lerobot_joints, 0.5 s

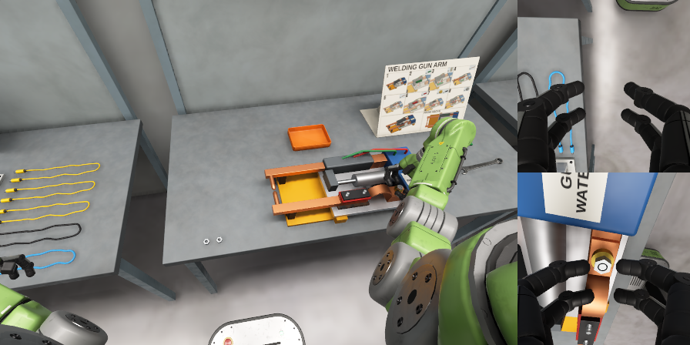R joints 44 29 25 44 135 135 -105, 466 -535 98, -4 17 -99, -98 -21 0, 26, tips 19 -21 130, 18 21 130, -18 19 130, -18 -19 130. L joints 57 -19 80 53 62 -150 5, 303 534 184, 0 0 -100, -100 0 0, 45, tips 18 31 147, 18 -30 147, -18 -30 147, -18 30 147. Torso joints 802. Base. Head -9 54. Camera 105 -12 807, 57 -9 -81, -15 -99 0
{"right_j1.pos": 43.9, "right_j2.pos": 29.3, "right_j3.pos": 24.9, "right_j4.pos": 43.8, "right_j5.pos": 135.3, "right_j6.pos": 134.8, "right_j7.pos": -105.3, "right_grip.pos": 20, "right_thumb_x.pos": 18.6, "right_thumb_y.pos": -21.2, "right_thumb_z.pos": 130.4, "right_index_x.pos": 18.4, "right_index_y.pos": 20.6, "right_index_z.pos": 130.5, "right_middle_x.pos": -18.4, "right_middle_y.pos": 18.6, "right_middle_z.pos": 129.8, "right_ring_x.pos": -18.4, "right_ring_y.pos": -19.0, "right_ring_z.pos": 129.7, "left_j1.pos": 56.7, "left_j2.pos": -19.4, "left_j3.pos": 79.8, "left_j4.pos": 53.2, "left_j5.pos": 61.7, "left_j6.pos": -149.9, "left_j7.pos": 5.2, "left_grip.pos": 36, "left_thumb_x.pos": 18.4, "left_thumb_y.pos": 30.8, "left_thumb_z.pos": 146.9, "left_index_x.pos": 18.4, "left_index_y.pos": -30.4, "left_index_z.pos": 146.6, "left_middle_x.pos": -18.4, "left_middle_y.pos": -30.4, "left_middle_z.pos": 146.6, "left_ring_x.pos": -18.4, "left_ring_y.pos": 30.4, "left_ring_z.pos": 146.6, "t1.pos": 802.3, "forward.pos": 0.0, "left.pos": 0.0, "turn_left.pos": 0.0, "pan.pos": -8.7, "tilt.pos": 54.4}

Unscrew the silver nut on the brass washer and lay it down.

{"right_j1.pos": 45.2, "right_j2.pos": 26.3, "right_j3.pos": 17.3, "right_j4.pos": 60.1, "right_j5.pos": 144.6, "right_j6.pos": 127.7, "right_j7.pos": -32.9, "right_grip.pos": 21, "right_thumb_x.pos": 18.6, "right_thumb_y.pos": -20.9, "right_thumb_z.pos": 130.9, "right_index_x.pos": 18.4, "right_index_y.pos": 21.0, "right_index_z.pos": 130.4, "right_middle_x.pos": -18.4, "right_middle_y.pos": 19.7, "right_middle_z.pos": 129.9, "right_ring_x.pos": -18.4, "right_ring_y.pos": -20.0, "right_ring_z.pos": 129.7, "left_j1.pos": 56.7, "left_j2.pos": -19.4, "left_j3.pos": 79.8, "left_j4.pos": 53.2, "left_j5.pos": 61.7, "left_j6.pos": -149.9, "left_j7.pos": 5.2, "left_grip.pos": 36, "left_thumb_x.pos": 18.4, "left_thumb_y.pos": 30.8, "left_thumb_z.pos": 147.0, "left_index_x.pos": 18.4, "left_index_y.pos": -30.8, "left_index_z.pos": 146.7, "left_middle_x.pos": -18.4, "left_middle_y.pos": -30.8, "left_middle_z.pos": 146.7, "left_ring_x.pos": -18.4, "left_ring_y.pos": 30.8, "left_ring_z.pos": 146.7, "t1.pos": 802.3, "forward.pos": 0.0, "left.pos": 0.2, "turn_left.pos": 0.0, "pan.pos": -8.7, "tilt.pos": 54.4}
